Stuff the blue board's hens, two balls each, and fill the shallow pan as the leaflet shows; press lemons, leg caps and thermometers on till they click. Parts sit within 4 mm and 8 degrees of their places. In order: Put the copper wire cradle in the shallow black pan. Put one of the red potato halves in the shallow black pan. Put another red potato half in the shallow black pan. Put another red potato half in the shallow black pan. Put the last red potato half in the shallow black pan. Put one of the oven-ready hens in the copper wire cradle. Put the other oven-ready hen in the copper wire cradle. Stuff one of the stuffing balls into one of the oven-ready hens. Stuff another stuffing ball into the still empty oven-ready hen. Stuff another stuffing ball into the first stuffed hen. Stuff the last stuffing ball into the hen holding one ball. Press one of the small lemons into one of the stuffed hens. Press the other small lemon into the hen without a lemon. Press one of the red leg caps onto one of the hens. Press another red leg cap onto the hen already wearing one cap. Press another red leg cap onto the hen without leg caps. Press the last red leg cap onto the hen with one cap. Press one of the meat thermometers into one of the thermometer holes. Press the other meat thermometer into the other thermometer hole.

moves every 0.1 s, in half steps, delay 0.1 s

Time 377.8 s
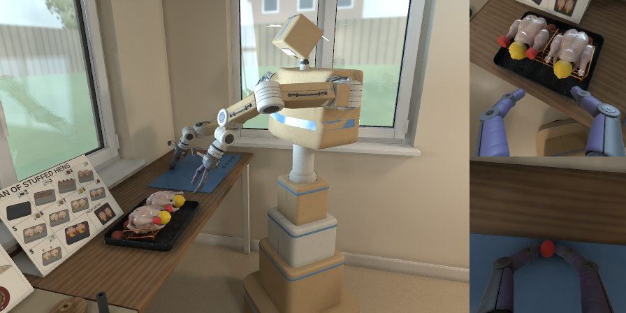C519 R405663685451586512524500597018t500482645i500517646e500595679 L458630538446583487477500597076t500547646i500454646e531541516

hold
R503474499 L511496481500490500500
R504450497500498500500 L520498461500476500500
R510432490502496501500 L530498439500464500500
R520428477503490504500t500509497i500487495e518512512 L534498423500454500500
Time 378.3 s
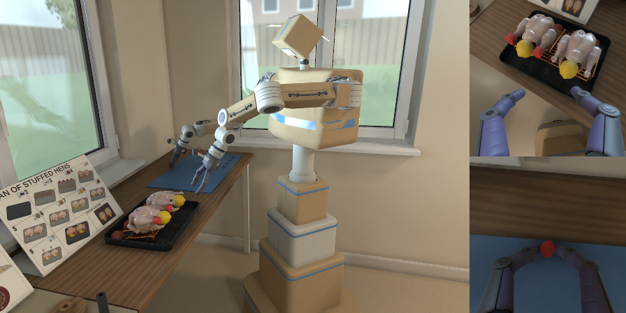C519 R405656685451586512523500597018t500482645i500517646e502597681 L461630533448583481465500594076t500547646i500454646e531541513

R538444448506474510500t500510496i500485494 L538498416500450500500
R556470424509460517500t500512496i500483493 L537498422500454500500
R568484407512454520500t500513495i500480492 L530498439500464500500
R569490401513450521500t500514494i500478490 L519498458498474499500
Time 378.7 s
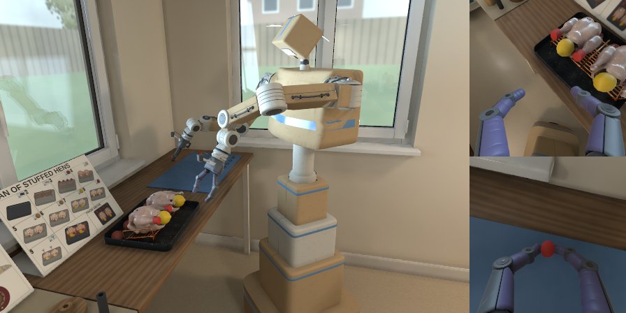C519 R414646672441580505501495600016t500483645i500516646e516605684 L468630515457583465436499576076t500547646i500454646e533543509

R565492404512450520500t500515494i500477489e558512535 L511498481
R568494403512450520500e551502540 L506498494500496500500
R569492401512450520500i500478490e544500536
R569492401511450522500e536498529
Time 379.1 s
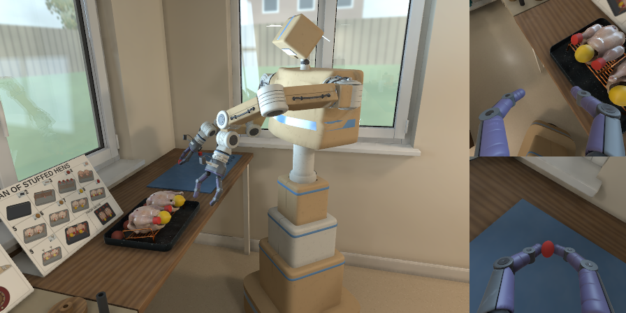C519 R428644651430571489467483593014t500484645i500515645e528607692 L470630511461584462429499571076t500547646i500454646e533543509

R568492403511450522500 L503496499
R565492404511450522500
R565492404512450520500t500513495i500479491
R567490405512450520500
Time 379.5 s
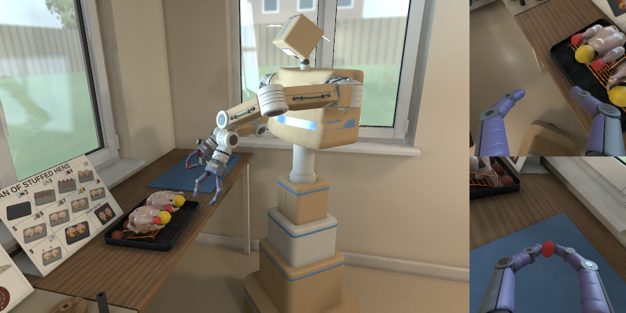C519 R442643629428561468440467573014t500484645i500515645e534607695 L470630511461584462429499571076t500547646i500454646e533543509

R566490406511452522500
R565490404511452522500t500512495i500481492
R566490402512450520500i500482492e487504486
R564488405512450520500t500510496i500484493e479502484
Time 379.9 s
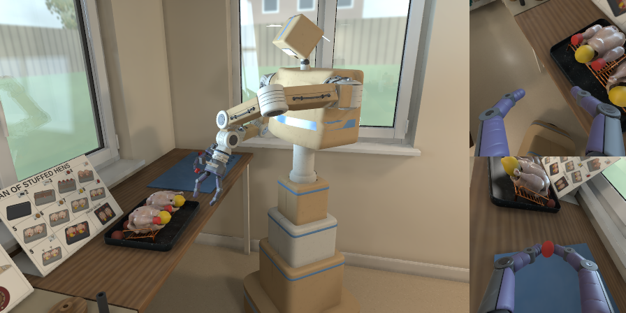C519 R456641608434554448425451544014t500484645i500515645e535608692 L470630511461584462429499571076t500547646i500454646e533543509

R565490404513450521500t500511496i500482493e478504478
R564490403511450522500i500483493
R564490403512450520500
R565488404512450520500
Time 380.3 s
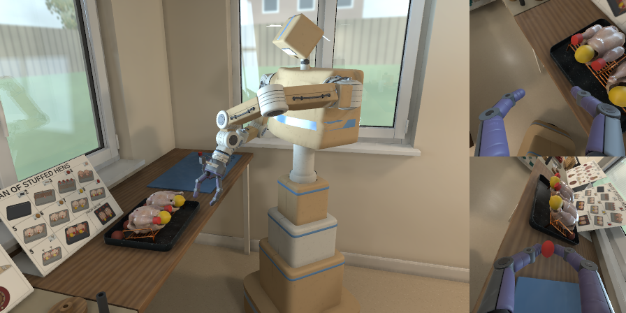C519 R468639589446551432423438514015t500484645i500515646e532609688 L469630511461584462429499571076t500547646i500454646e533543509

R565488404512450520500
R564490403513450521500
R563490404513452521500t500510496i500484493
R564488403512452520500
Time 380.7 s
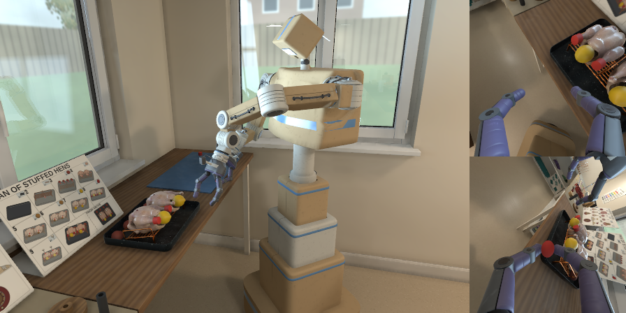C519 R484637564468551420438425477015t500484645i500515646e522610674 L470630511461584462429499571076t500547646i500454646e533543509

R560488410511454518500i500484494
R553488422512458516500
R540492440509468512500
R528494458507478508500
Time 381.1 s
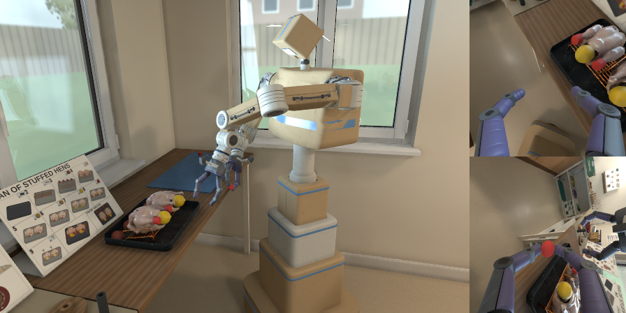C519 R496635546487555417460421454015t500484645i500515646e515608658 L470630511461584462429499571076t500547646i500454646e533543509

R515494481t500508497i500487495
Rt500507498i500489496
R502496501500498500500t500503499i500494498
hold
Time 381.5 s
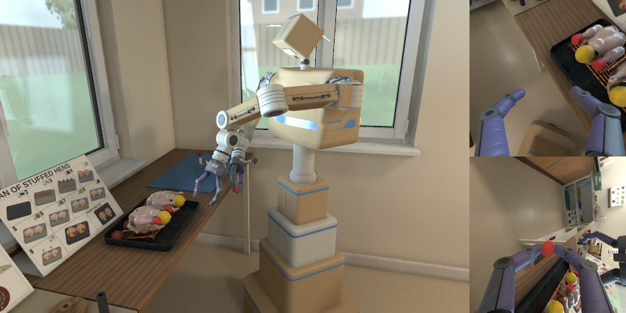C519 R499635542492556418465421450016t500483646i500516646e513607655 L470630511460584462429499571076t500547646i500454646e533543509

Ri500494498
hold
hold
R502498501t500505498i500492497
R501500503t500506498
